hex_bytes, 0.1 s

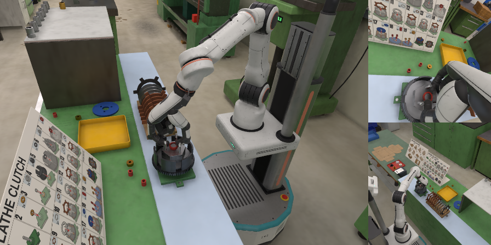R -16 565 646, 27 96 -12, -93 29 24, 12, tips 24 41 157, 26 84 155, 9 64 89, -14 61 79, -31 59 72. Base. Camera 1498, 2 59 81, 100 -4 0

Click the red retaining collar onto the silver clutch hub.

800800800800800800E318097F080080B80D800800800800800800800800800800800800800
